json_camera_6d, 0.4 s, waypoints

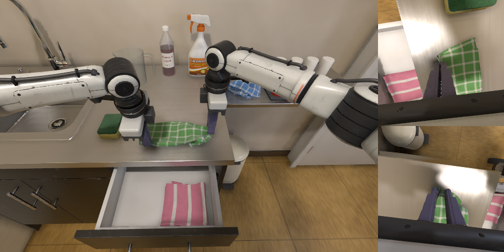R 77 7 616, -1 69 72, 0 72 -69, 19. L -134 50 558, 0 56 83, 0 -83 56, 3. Base. Head 0 46. Camera 1370, 0 -70 -72
{"right": {"position": [0.077, 0.007, 0.616], "rotation": [1.000, 0.007, 0.004, -0.002, 0.721, -0.693], "gripper": 0.019}, "left": {"position": [-0.134, 0.050, 0.558], "rotation": [-1.000, -0.002, -0.003, 0.000, -0.830, 0.558], "gripper": 0.003}, "base": [0.000, 0.000, 0.000], "head": [0.001, 0.801]}

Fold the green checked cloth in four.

{"right": {"position": [0.077, 0.011, 0.619], "rotation": [1.000, 0.004, 0.003, -0.001, 0.717, -0.697], "gripper": 0.013}, "left": {"position": [-0.134, 0.050, 0.559], "rotation": [-1.000, -0.003, -0.003, 0.001, -0.829, 0.559], "gripper": 0.003}, "base": [0.000, 0.000, 0.000], "head": [0.001, 0.799]}
